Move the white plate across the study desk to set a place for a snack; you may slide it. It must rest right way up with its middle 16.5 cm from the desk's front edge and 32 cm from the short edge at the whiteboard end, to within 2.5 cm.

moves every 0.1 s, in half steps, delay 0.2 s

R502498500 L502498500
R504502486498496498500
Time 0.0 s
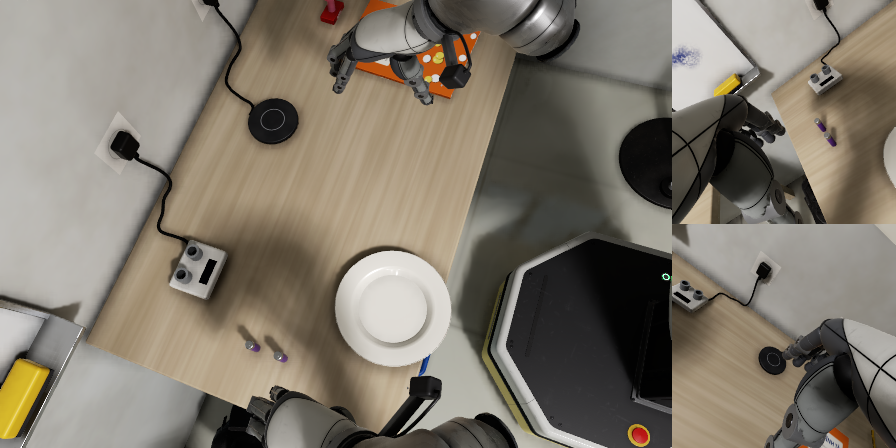C570 R498648351500600500406500534104t509490633i525612635m507613635r489613631e569616417 L476661246500600500594500466104t509510633i525388635m507387635r489387631e529661170

R509510465495492493500
R512518441491490489500
R517524420492488487500
R519526408491486489500
R520526404491488489500
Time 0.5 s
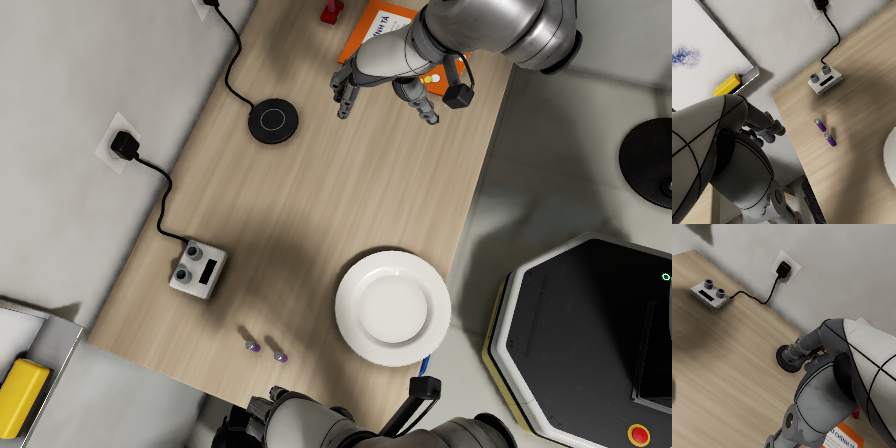C570 R501652338508600496404509527104t509490633i525612635m507613635r489613631e563617411 L476661246500600500594500466104t509510633i525388635m507387635r489387631e529661170

R519528406491488489500 L504496503
R519530406491488489500
R519534408491488489500
R519542410491488489500
R518554418491488489500e467534449
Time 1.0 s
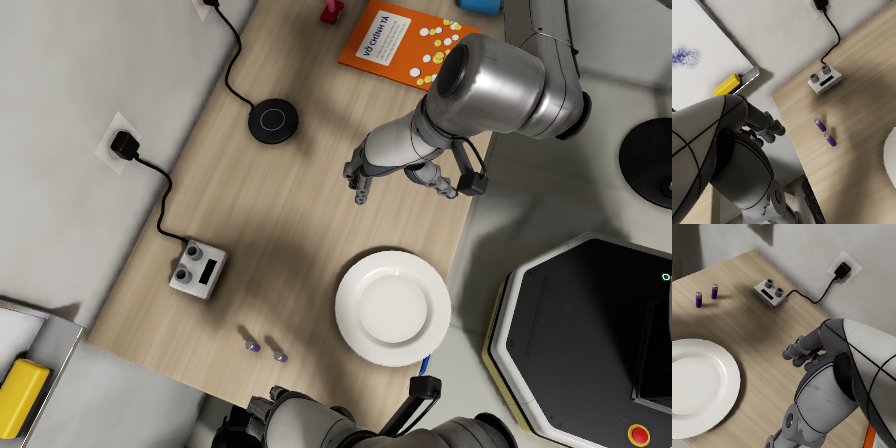C570 R505659314519598490403520516104t509490633i525612635m507613635r489613631e553621399 L476661246500600500594500466104t509510633i525388635m507387635r489387631e529661170

R516566430491488489500e472544456
R512578441490488488500e478556469
R509584453490488488500e483568477
R506574469491488489500e490564488
R504558482491488489500e496548497
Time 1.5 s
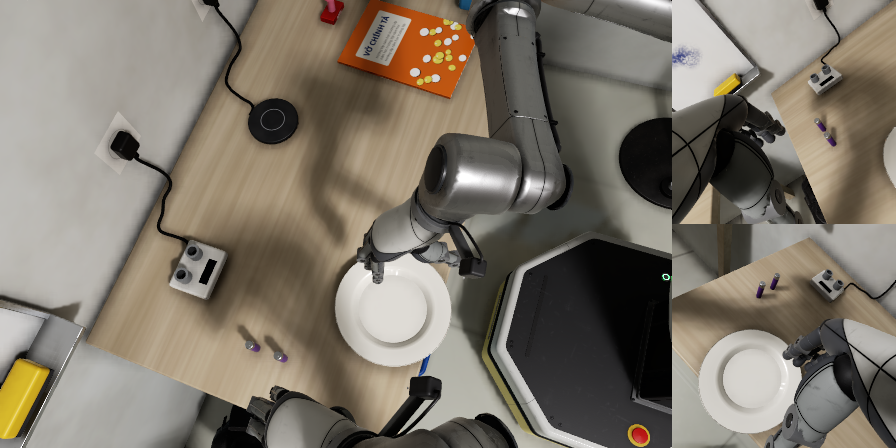C570 R509679292533593486406533501104t509490633i525612635m507613635r489613631e544634385 L476661246500600500594500466104t509510633i525388635m507387635r489387631e529661170

R503534494493492493500e498536502
R502512500e500518502
hold
hold
hold
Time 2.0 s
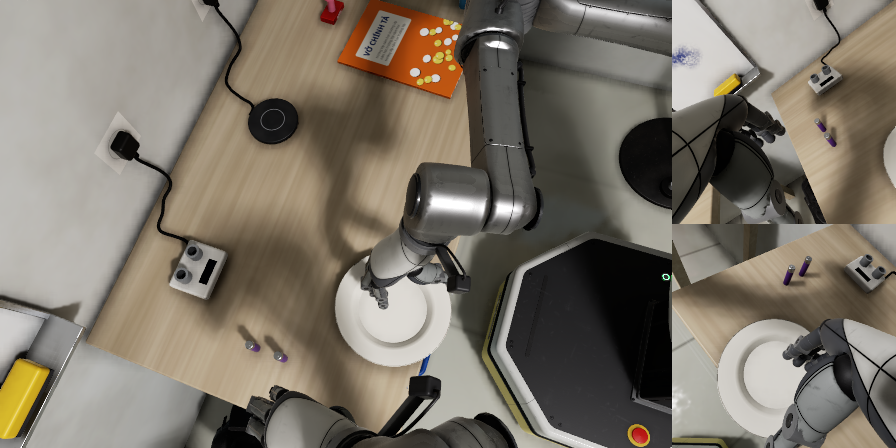C570 R510688290539591484408538494104t509490633i525612635m507613635r489613631e543641384 L476661246500600500594500466104t509510633i525388635m507387635r489387631e529661170

hold
hold
R504496503
hold
R504498503
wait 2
R502516500
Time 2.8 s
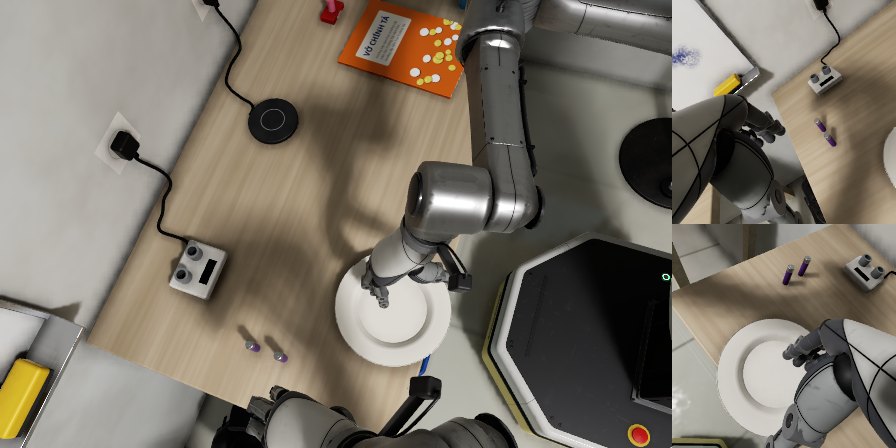C570 R510688290539591484408538494104t509490633i525612635m507613635r489613631e543641385 L476661246500600500594500466104t509510633i525388635m507387635r489387631e529661170

R500534502500498500500
R499544504
R497544506
R495536509
R494524517
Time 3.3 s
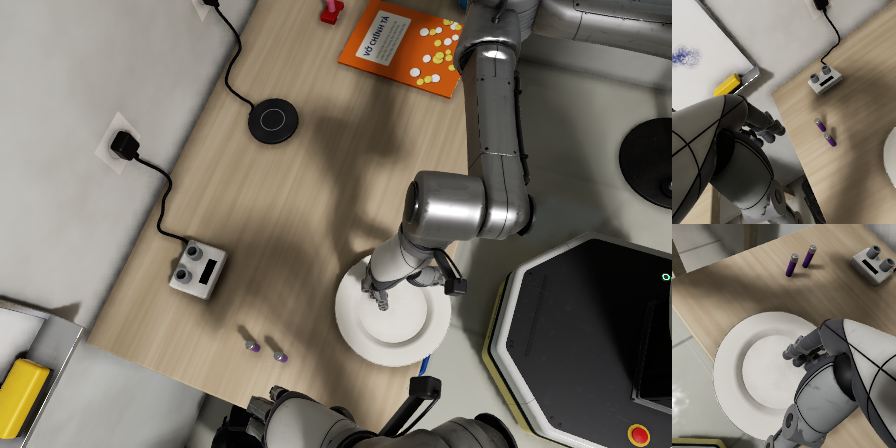C570 R509696290539591484408539493104t509490633i525612635m507613635r489613631e544646385 L476661246500600500594500466104t509510633i525388635m507387635r489387631e529661170

R491512523
R486502528
R483500536
R480500544
R475500551m499502500
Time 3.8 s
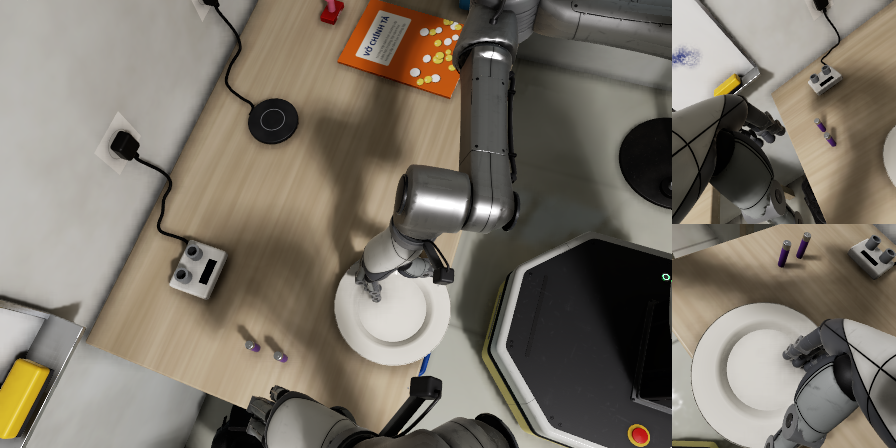C570 R506700297539591484408538493104t509490633i525612635m507611635r490612632e546650390 L476661246500600500594500466104t509510633i525388635m507387635r489387631e529661170

R472500557r498502500
R469500560
R469500560m499503500r498503499
R472500559
R474500555r498503499
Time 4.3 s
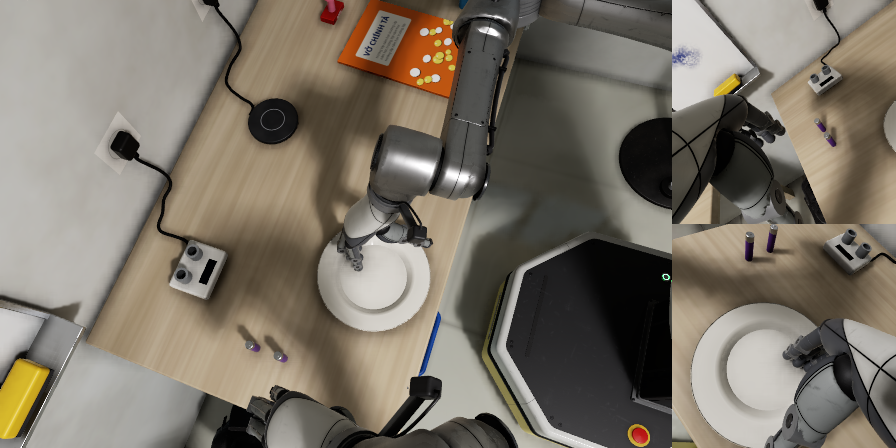C570 R498700311539591484408538493104t509490633i525612635m506612635r489612632e550649398 L476661246500600500594500466104t509510633i525388635m507387635r489387631e529661170

R479502546
R485502532
R494502517
Rr497503500
hold
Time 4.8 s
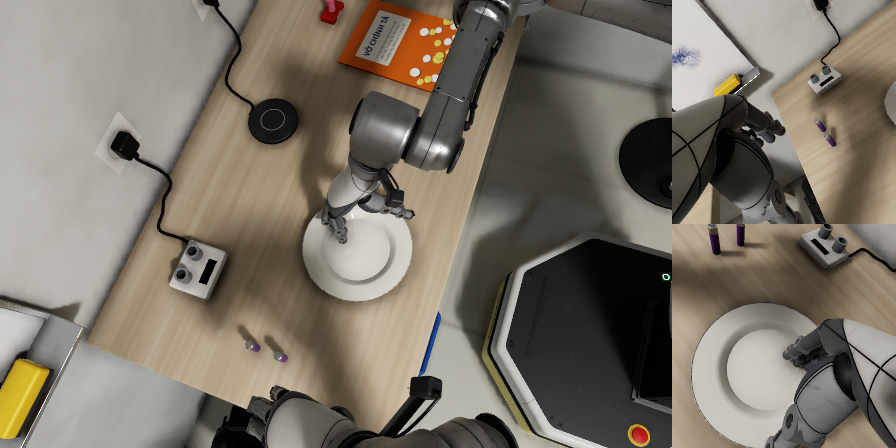C570 R493700321538591484408538493104t509490633i525612635m507612635r489613631e553649402 L476661246500600500594500466104t509510633i525388635m507387635r489387631e529661170

hold
Rr497503499
R502496502
R502478500m500502500
R504452499e495466495
R514426498m500499500r501499500
R522412499
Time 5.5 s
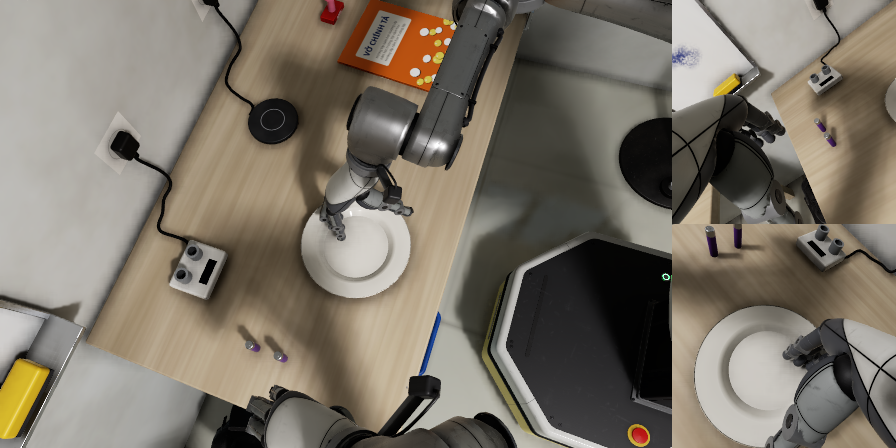C570 R492697321539591484408538493104t509490633i525612635m506614635r486615631e553648402 L476661246500600500594500466104t509510633i525388635m507387635r489387631e529661170

R534408503r502498501
R544412506
R545414508
R542422506
R532440504
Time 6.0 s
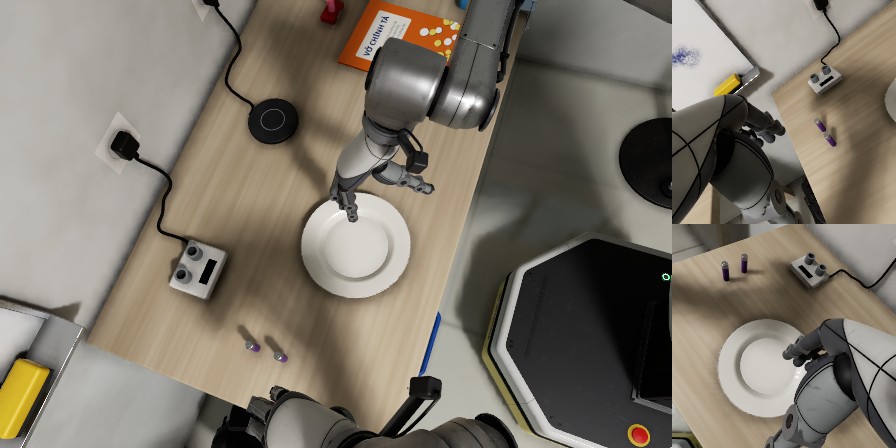C570 R500674322538591484408538494104t509490633i525612635m506613635r488614632e555635405 L476661246500600500594500466104t509510633i525388635m507387635r489387631e529661170

R522460503m501499500
R512480502
hold
hold
hold
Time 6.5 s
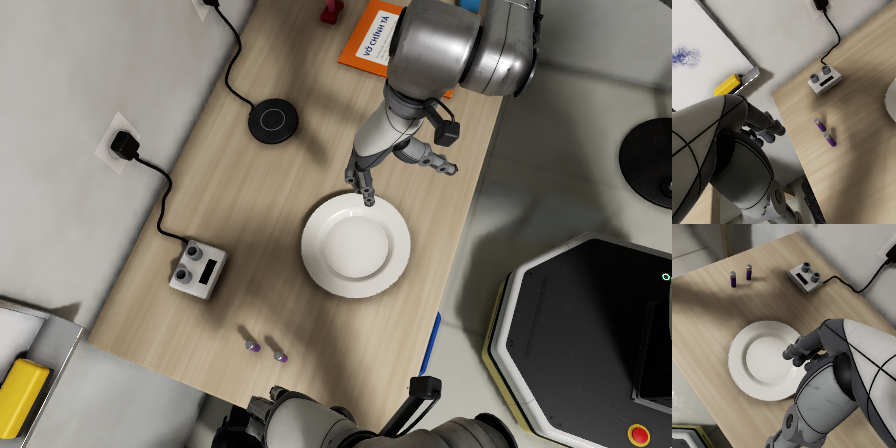C570 R506663323539591484408538494104t509490633i525612635m507613635r488614632e557627407 L476661246500600500594500466104t509510633i525388635m507387635r489387631e529661170

hold
hold
hold
hold
hold
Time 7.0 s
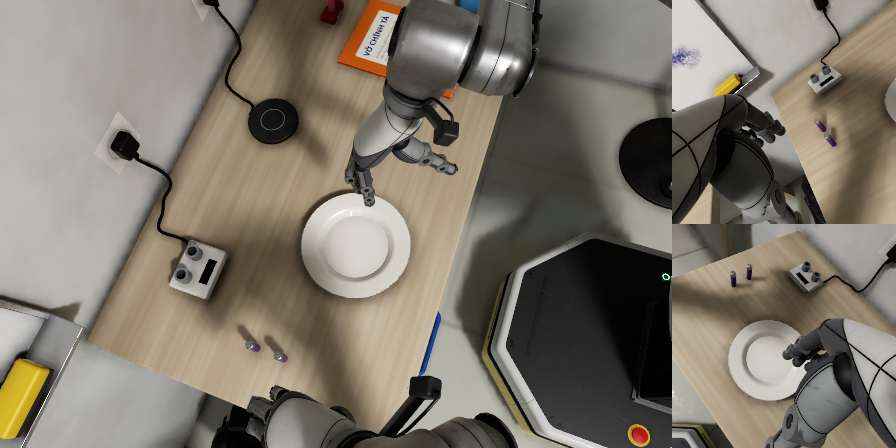C570 R506663323539591484408538493104t509490633i525612635m507613635r488614632e557627407 L476661246500600500594500466104t509510633i525388635m507387635r489387631e529661170

hold
hold
